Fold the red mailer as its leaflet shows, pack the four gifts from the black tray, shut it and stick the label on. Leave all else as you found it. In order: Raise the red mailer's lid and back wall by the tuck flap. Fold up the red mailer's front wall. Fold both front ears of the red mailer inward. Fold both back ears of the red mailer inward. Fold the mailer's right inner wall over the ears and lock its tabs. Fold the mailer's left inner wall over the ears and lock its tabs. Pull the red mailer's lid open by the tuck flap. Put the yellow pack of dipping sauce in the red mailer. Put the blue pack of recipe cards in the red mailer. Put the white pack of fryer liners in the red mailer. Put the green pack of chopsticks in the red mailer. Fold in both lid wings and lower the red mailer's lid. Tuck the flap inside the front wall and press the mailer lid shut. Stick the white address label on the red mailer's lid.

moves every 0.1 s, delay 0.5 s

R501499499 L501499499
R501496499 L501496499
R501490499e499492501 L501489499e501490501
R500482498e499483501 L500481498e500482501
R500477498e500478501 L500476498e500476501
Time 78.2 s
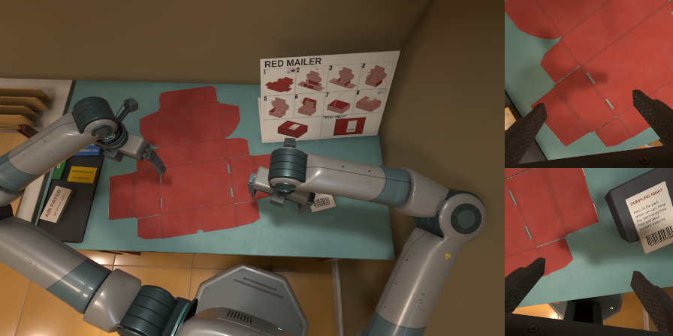C570 R516702298500600500594500467128e598647277 L417702327500600500594500467128e350655279

R500479498e500480501 L500479498e500479501
R501487499 L501486499
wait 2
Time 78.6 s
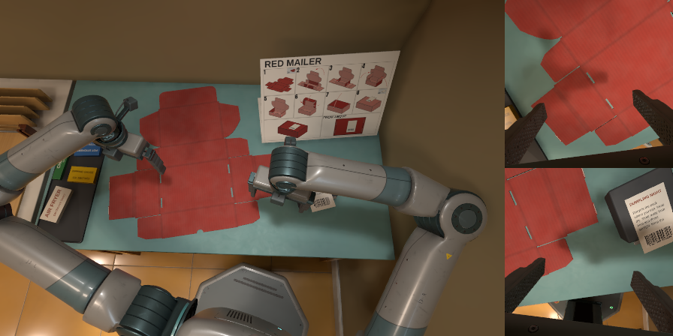C570 R516700298500600500594500467128e598646277 L417700327500600500594500467128e350654279

hold
hold
hold
hold
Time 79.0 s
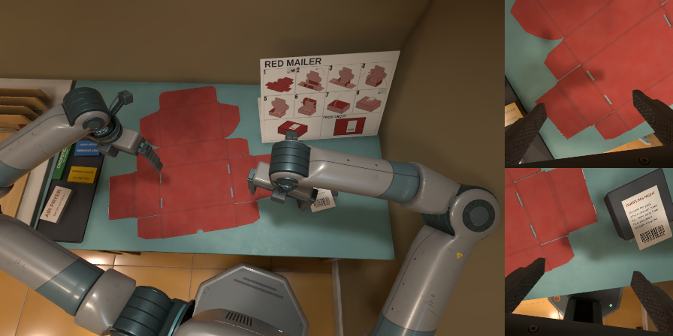C570 R516694298500600500594500467128e598639277 L417694327500600500594500467128e350647279

B499503499
B496511498
B493520497
B490529495
B487538493
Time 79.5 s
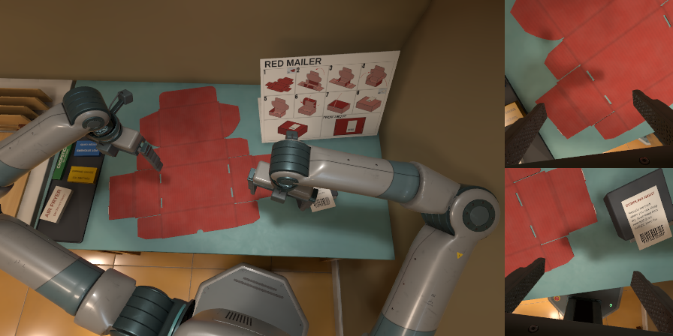C570 R516693298500600500594500467128e598638277 L417693327500600500594500467128e350647279

B484545492
B482551491
B480556490
B479561489
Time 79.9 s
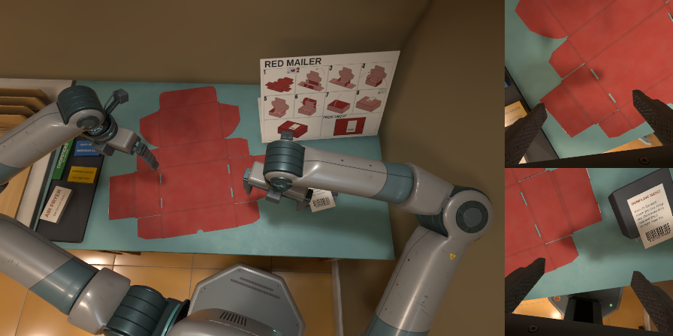C570 R510693297500600500594500466128e590638276 L411693327500600500594500466128e343647280

B478564489
B478566489
B477567488
B477566488
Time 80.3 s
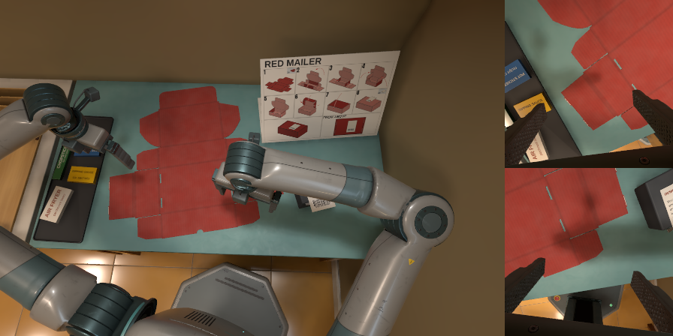C570 R493693297500600500593500464128e576638274 L395693329500600500593500464128e329647283

B478564489
B479560490
L501499499 B481555490
B483550491
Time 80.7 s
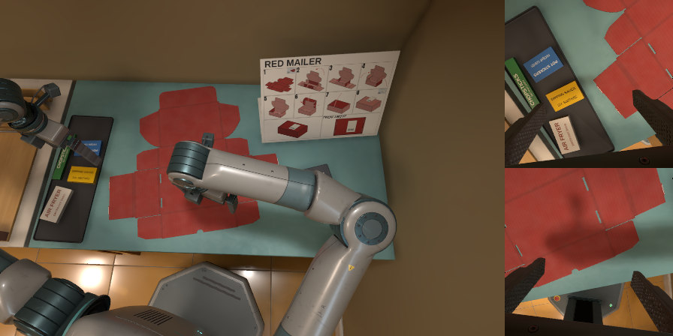C570 R467693297500600500592500461128e550638271 L370694333500600500592500461128e304647289

B485543492
B487536493
R501499498 B490527495
B494519497
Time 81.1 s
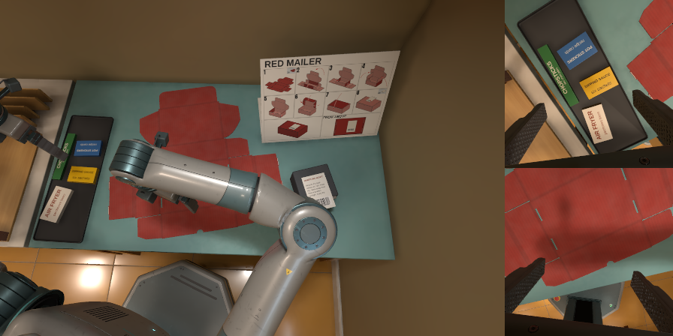C570 R439693299500600500590500457128e519639269 L344694338500600500591500458128e273647297

B497509499
hold
hold
hold
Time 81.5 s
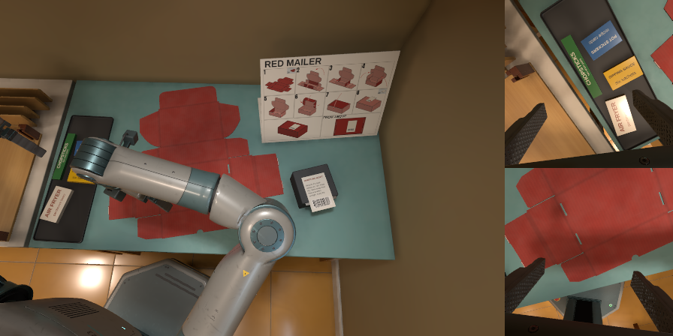C570 R425693300500600500590500456128e503639268 L330694341500600500590500456128e258647301

hold
hold
hold
hold
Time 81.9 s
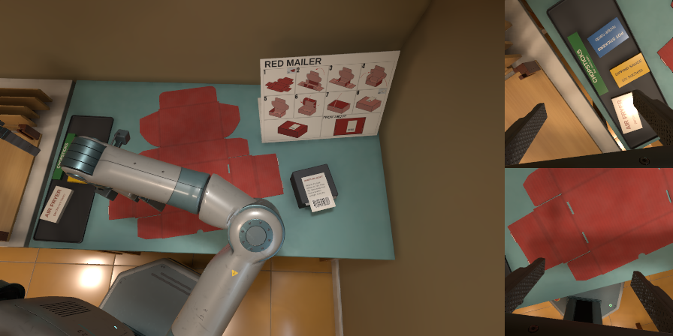C570 R423693300500600500589500455128e501639269 L329693341500600500590500456128e256646302

hold
R500499499
R499500501501499500500
R499501504502498501500
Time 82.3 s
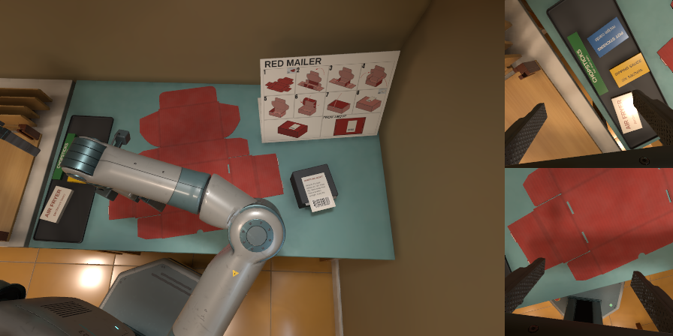C570 R423693300500600500589500455128e501638269 L328694341500600500590500456128e256647302

R498502507504496502500
R497502511506494503500e503502499
R496502515508492503500e503500498
R495502520509491504500e503501498
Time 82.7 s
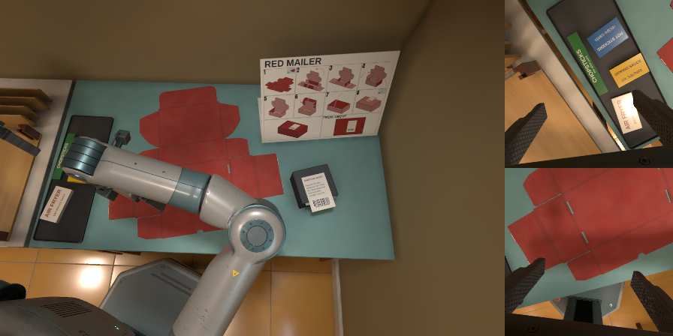C570 R423693300500600500590500456128e501638269 L328694341500600500590500456128e256647302

R493502524511489504500e504504499
R493502528513486504500e505505499
R492501531516484504500e506505498
R492499533518482503500e507505497
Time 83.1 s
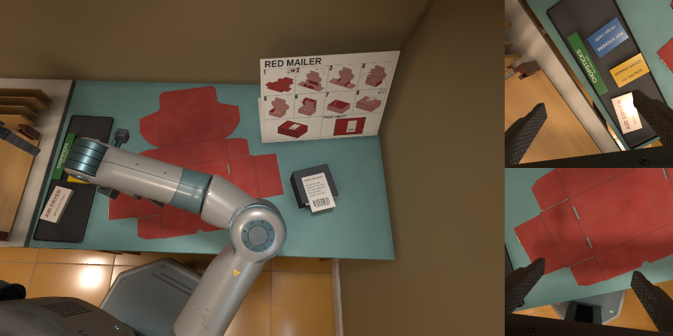C570 R422694303498600505592504460128e501639269 L328694341500600500590500456128e256647302

R491497536520480503500e508506497
R490494538522477501500e508507497
R489491540524475500500e509507497
R489488539527474498500e509507496
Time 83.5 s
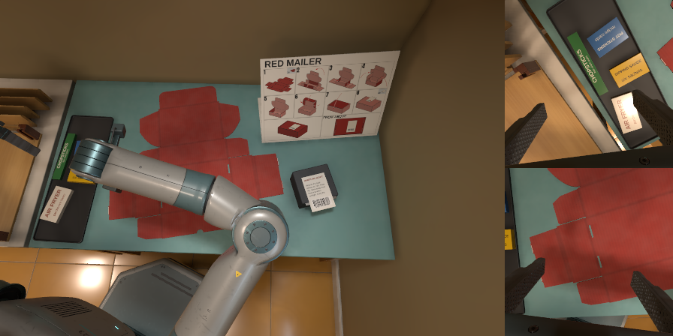C570 R419695312492598517596512475128e503640268 L328694341500600500590500456128e256647302

R488484539529472497500e510509496
R487481537531471494500e511509495
R486477534533469492500e511509495
R485473530536468489500e512509494
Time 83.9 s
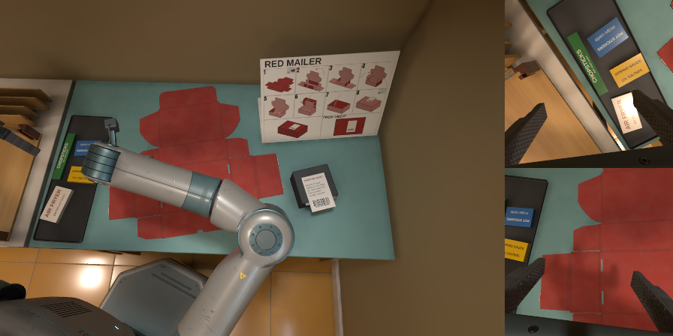C570 R416694327481590539598517509128e506642267 L328694341500600500590500456128e256647302

R484471524538467487500e512510494
R482469518540467484500e512510494
R481468511541467482500e512511494
R479468503543467480500e511511494
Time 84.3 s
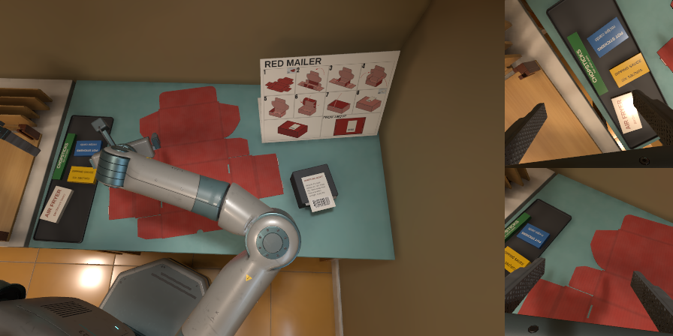C570 R411688341468573560589501546128e509644265 L328694341500600500590500456128e256647302

R479469495545467478500
R478468486548467477500
R478462477552467477500
R479455468556468478500
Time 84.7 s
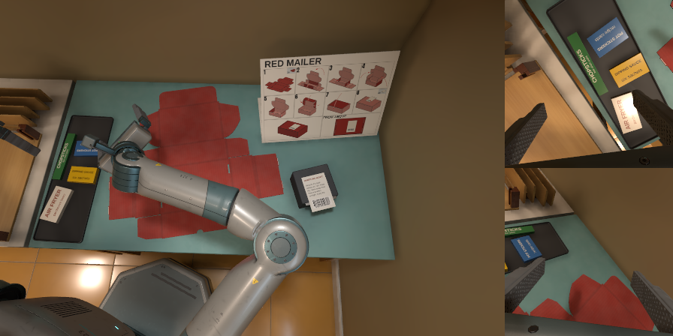C570 R405678349452549573561458568128e513647263 L328694341500600500590500456128e256647302

R481451460558469478500
R485455452559470478500
R489466446558471477500
R494481441558472476500
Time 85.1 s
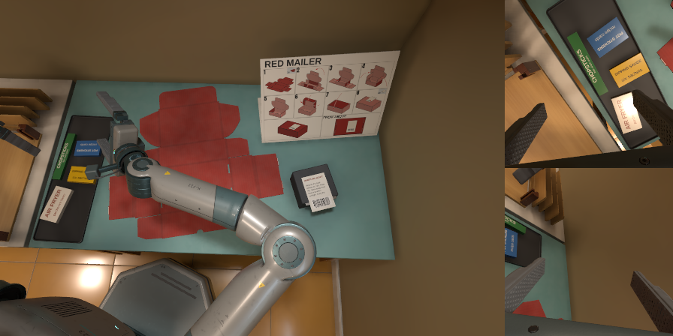C570 R397667346433524570517413546128e518649259 L328694341500600500590500456128e256647302

R499496439557473475500
R505510440556473474500
R510523444554473473500
R517533450552474472500
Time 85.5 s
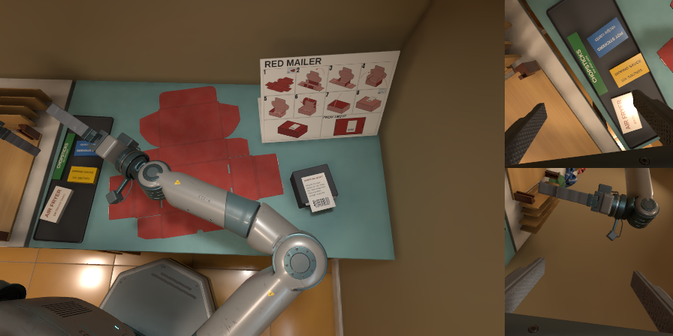C570 R391651331413502550484404477128e523650254 L328694341500600500590500456128e256647302

R524542456549474472500
R531548463546474472500
R537552471543475471500
R543553479539476471500e509502488
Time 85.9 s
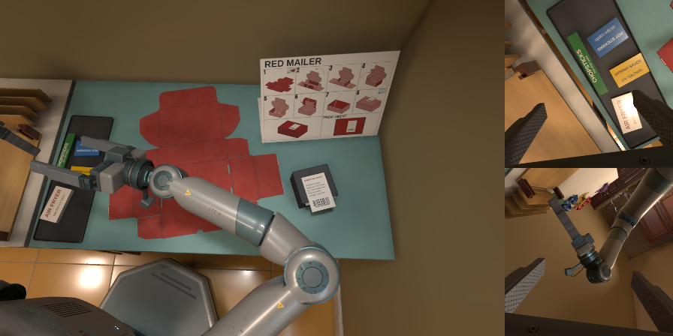C570 R391652313403506525477442422128e527651250 L328694341500600500590500456128e256647302

R548553485536477471500e507502489
R552550491532477471500e507503490
R556547496528479471500e506501490
R558541500525480472500e506500490
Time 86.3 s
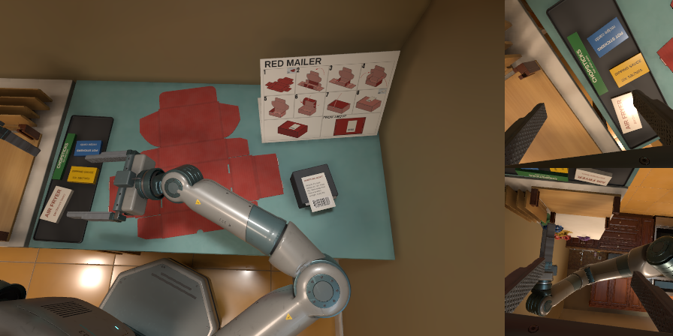C570 R399667298405531505496503400128e531651244 L328694341500600500590500456128e256647302

R558536502521482473500e506499490
R557531504518483474500e505500492
R555525505515485476500e504500493
R552520505513487478500e504500493
